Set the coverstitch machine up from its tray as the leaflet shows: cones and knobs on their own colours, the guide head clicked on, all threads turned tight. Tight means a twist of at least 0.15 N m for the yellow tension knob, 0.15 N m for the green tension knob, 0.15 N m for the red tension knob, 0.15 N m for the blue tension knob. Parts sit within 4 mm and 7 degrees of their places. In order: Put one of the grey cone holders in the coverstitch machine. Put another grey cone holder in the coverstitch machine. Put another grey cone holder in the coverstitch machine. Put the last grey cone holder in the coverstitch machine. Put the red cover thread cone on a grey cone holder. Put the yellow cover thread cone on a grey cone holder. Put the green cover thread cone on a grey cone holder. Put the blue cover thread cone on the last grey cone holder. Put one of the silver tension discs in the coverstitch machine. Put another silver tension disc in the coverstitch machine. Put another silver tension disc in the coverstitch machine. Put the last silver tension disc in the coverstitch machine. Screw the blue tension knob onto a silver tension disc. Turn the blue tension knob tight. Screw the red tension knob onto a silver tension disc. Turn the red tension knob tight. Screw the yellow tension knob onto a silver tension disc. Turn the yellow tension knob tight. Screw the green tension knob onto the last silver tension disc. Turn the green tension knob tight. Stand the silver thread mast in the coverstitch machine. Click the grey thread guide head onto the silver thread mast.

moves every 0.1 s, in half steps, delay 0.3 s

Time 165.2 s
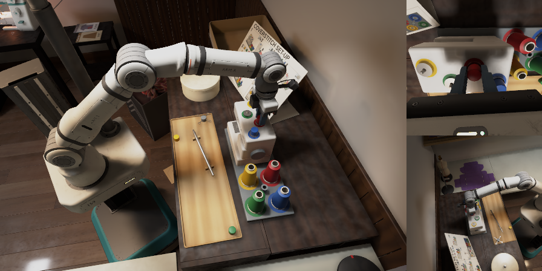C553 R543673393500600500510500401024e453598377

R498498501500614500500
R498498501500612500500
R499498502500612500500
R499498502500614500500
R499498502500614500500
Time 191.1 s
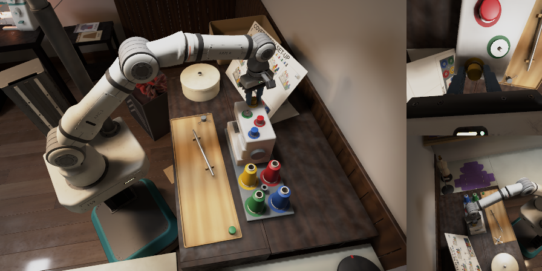C553 R540673416500600500414500449033e452601389

R500500500500388500500
R500500500500388500500
R500498500500388500500
R500498500500388500500
R500500500500388500500
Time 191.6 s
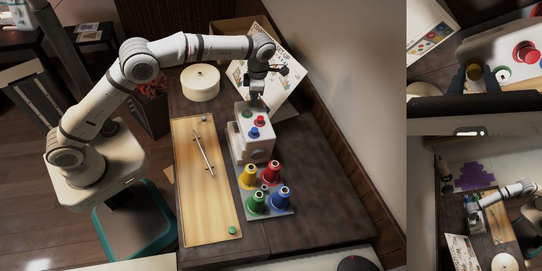C553 R540673416499600500499500400033e452601389

R500502500500388500500
R500500500500388500500
R500500500500388500500
R500500500500388500500
R498500501500388500500
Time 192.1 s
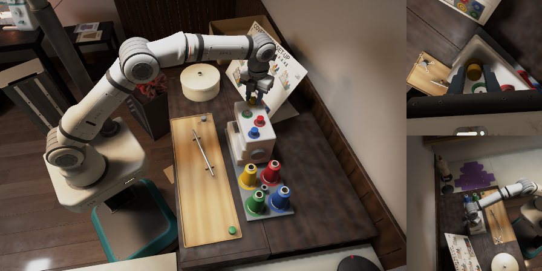C553 R540673416500600500586500448033e452601389

R500500500500388500500
R500498500500388500500
R500498500500388500500
R500500500500388500500
R500500500500388500500
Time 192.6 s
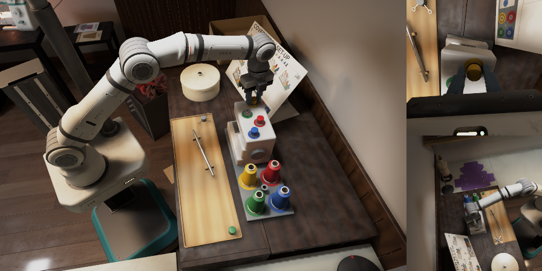C553 R540673416499600500588501547033e452601389

R500500500502396499500
R500500500502434499500
R499500498500476500500
hold
hold
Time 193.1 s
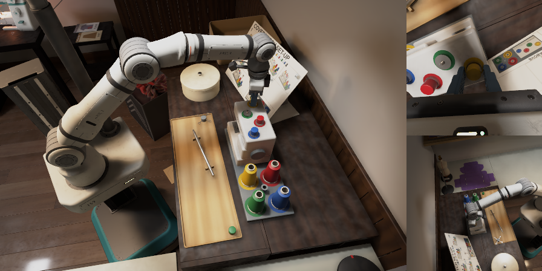C553 R540673417499600500507500600033e452601389

R500498500500502500467
hold
hold
R498500501500510500500
R498500501500546500500
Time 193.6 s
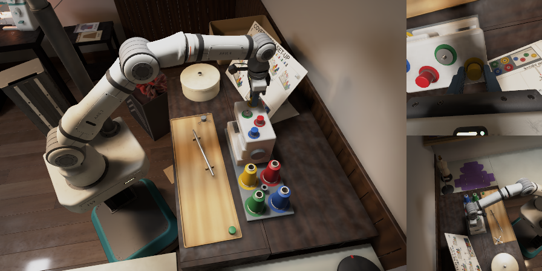C553 R540673416499600500497500600033e452601389

R498500501500586500500
R498500501500606500500
R498500501500612500500
R498500501500614500500
R498500501500614500500
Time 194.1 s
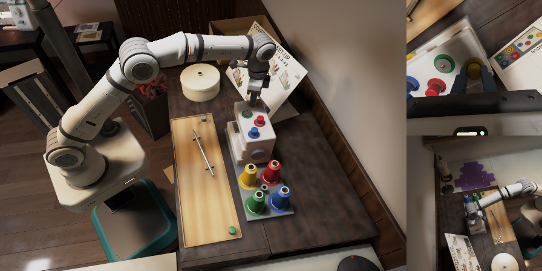C553 R540673416500600500538500592024e452601388

R499500502500612500500
R501500502500612500500
R501500502500614500500
R501500502500614500500
R501500502500612500500
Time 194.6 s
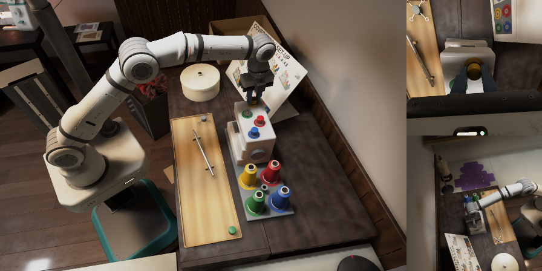C553 R540673416500600500599500514024e452601388

R501500502500612500500
R501500502500614500500
R501500502500614500500
R501500502500612500500
R501500502500612500500
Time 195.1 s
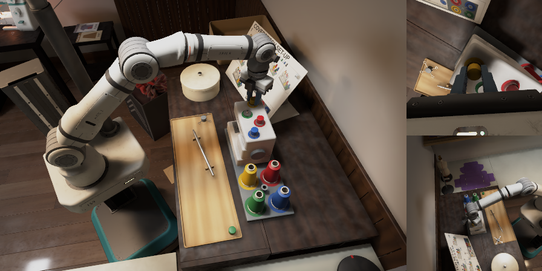C553 R539673416500600500562500422024e452601388

R500500500500614500500
R500500500500614500500
R500500500500612500500
R500500500500612500500
R500500500500614500500
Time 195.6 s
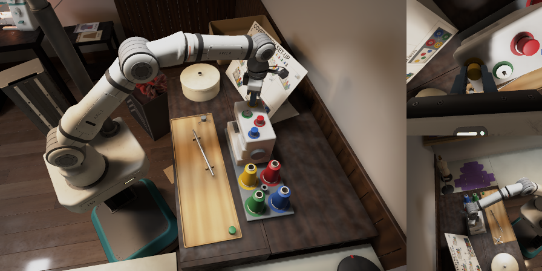C553 R539673416500600500463500407024e452601389

R500500500500614500500
R500500500500612500500
R500498500500612500500
R500498500500614500500
R500498500500614500500
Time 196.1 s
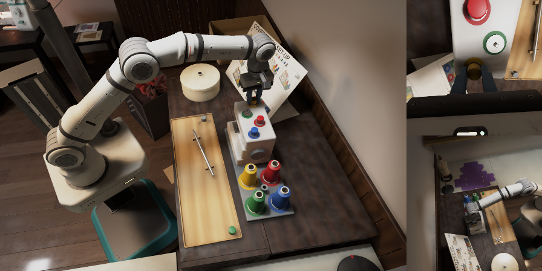C553 R540673416500600500401500484024e452601389

R500498500500614500500
R500498500500606500500
R500498500500566500500
R500498500500524500500
hold
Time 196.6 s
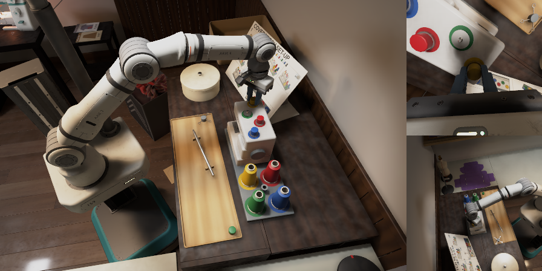C553 R540673416499600500436500577024e452601389

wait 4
R498496501
hold
hold
R498496501500500500510
R498496501500498500509
hold
R500500500500490500500
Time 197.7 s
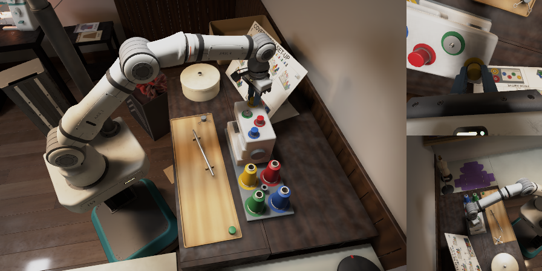C553 R540673416499600500453500588024e452601389

R502502499500454500500
R500500500500416500500
R499500498500394500500
R500500500500388500500
R500500500500388500500
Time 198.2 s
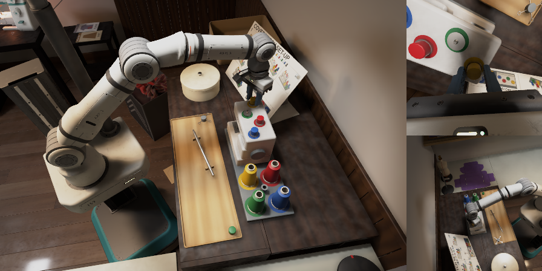C553 R540673416500600500433500575033e452601389

R500500500500388500500
R500500500500386500500
R500500500500386500500
R500500500500388500500
R498498501500388500500
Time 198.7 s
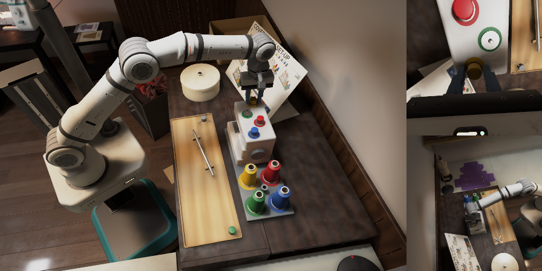C553 R540673416500600500402500482033e452601389

R498498501500388500500
R500500500500386500500
R500500500500386500500
R499500498500388500500
R499498498500388500500
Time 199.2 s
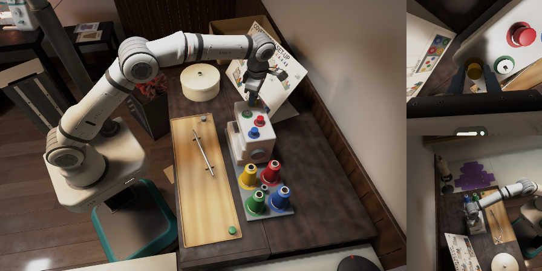C553 R539673417500600500466500406033e452601389

R500498500500388500500
R500500500500386500500
R500500500500386500500
R500500500500388500500
R500500500499388498500
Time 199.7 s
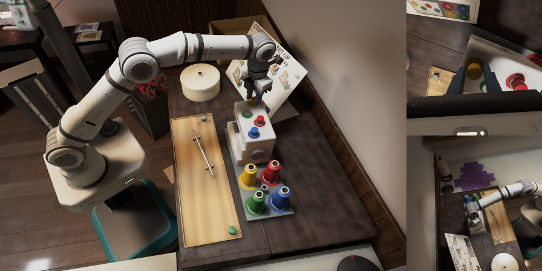C553 R540673416500600500564500423033e452601388

R500500500499388498500
R500498500500386500500
R500500500500386500500
R500500500500388500500
R500500500500388500500
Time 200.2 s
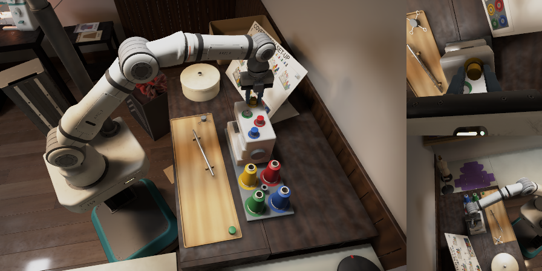C553 R539673416500600500599500516033e452601388

R500500500500388500500
R500500500500388500500
R500500500500394500500
R500500500500432500500
R500500500
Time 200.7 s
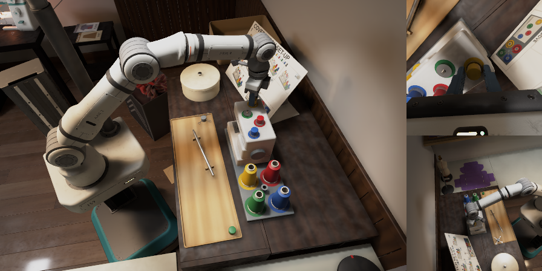C553 R540673416499600500536500593033e453601389

hold
hold
R498500501500500500467
R500500500500502500500
hold
R500500500500510500500
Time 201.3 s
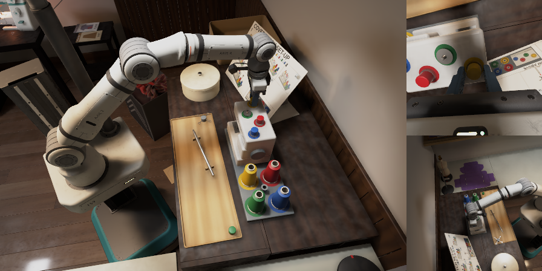C553 R540673416499600500497500600033e453601389

R500500500499546498500
R500500500499586498500
R500500500500606500500
R500500500500610500500
R500498500500612500500
